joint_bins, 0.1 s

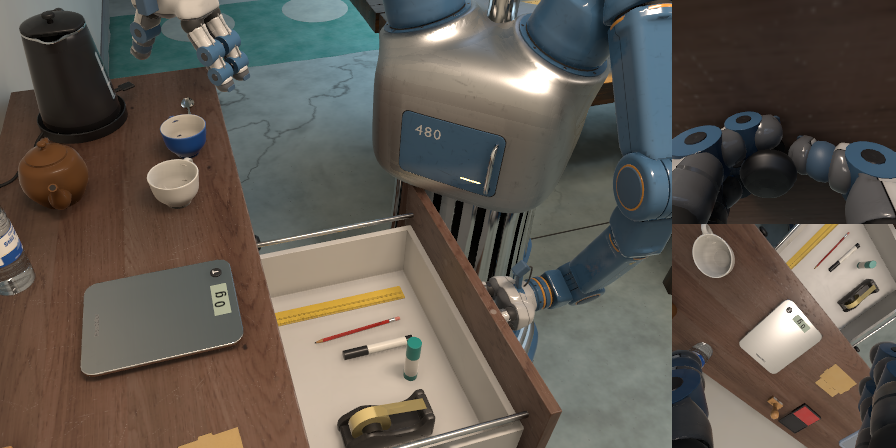R joints -1 28 -3 88 -20 65 -83, 510 -248 588, 0 0 -100, 0 100 0, 115, tips 0 -72 116, 15 70 117, -15 70 117. L joints 47 116 -19 73 -82 -91 67, 296 115 91, 71 -71 -6, -71 -71 0, 8, tips 0 15 106, 18 -10 107, -17 -21 110. Torso joints 297. Camera 1005 245 919, -65 -37 -67, -49 87 -1

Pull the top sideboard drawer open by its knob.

128 128 128 128 128 128 128 255 128 128 128 128 128 128 128 128 128 128 128 128 128 128 128 128 14 128 135 132 128 120 132 128 122 131 128
